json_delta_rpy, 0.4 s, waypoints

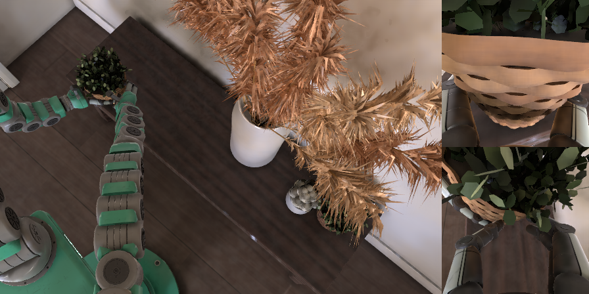R 582 547 125, 30 72 -63, 88 5 48, 36, tips 0 -28 146, 12 25 147, -12 26 147. L 549 636 80, 98 -13 -17, -13 -99 1, 126, tips 0 76 144, 12 -73 146, -12 -68 146. Camera 390 -175 1591, 21 21 -96, 75 -66 2

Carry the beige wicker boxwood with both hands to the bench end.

{"right": {"position": {"x": -0.7, "y": 22.1, "z": -26.4}, "rotation": {"roll": 0.9, "pitch": -0.4, "yaw": 0.8}, "grip": 0.28, "thumb": {"thumb_x": 0.0, "thumb_y": 0.3, "thumb_z": 0.1}, "index": {"index_x": 0.0, "index_y": -1.4, "index_z": -0.1}, "middle": {"middle_x": 0.0, "middle_y": 0.3, "middle_z": -0.3}}, "left": {"position": {"x": -0.2, "y": 13.4, "z": -27.7}, "rotation": {"roll": 1.0, "pitch": 0.3, "yaw": 1.4}, "grip": 0.91, "thumb": {"thumb_x": 0.0, "thumb_y": -24.4, "thumb_z": 6.9}, "index": {"index_x": 0.0, "index_y": 26.9, "index_z": 6.0}, "middle": {"middle_x": 0.0, "middle_y": 38.5, "middle_z": 2.4}}}
